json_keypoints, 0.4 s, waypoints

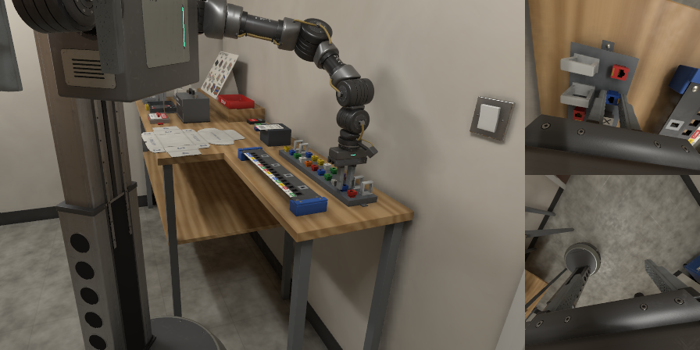R 329 -560 447, 0 0 -100, 0 -100 0, 110. L 574 251 40, 0 0 -100, -82 -58 0, 22. Base. Camera 558 -823 479, -21 91 -37, 97 24 3
{"right": {"points": [328.7, -560.3, 567.4, 328.7, -495.2, 447.4, 328.7, -625.2, 447.3]}, "left": {"points": [574.1, 250.7, 160.4, 556.4, 238.7, 40.4, 590.8, 263.2, 40.3]}, "base": [0.0, 0.0, 0.000]}

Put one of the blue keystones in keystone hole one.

{"right": {"points": [328.8, -560.2, 567.4, 328.8, -495.1, 447.4, 328.8, -625.1, 447.4]}, "left": {"points": [571.8, 252.5, 189.3, 558.3, 243.2, 69.4, 584.2, 262.4, 69.3]}, "base": [-0.1, 0.0, 0.000]}
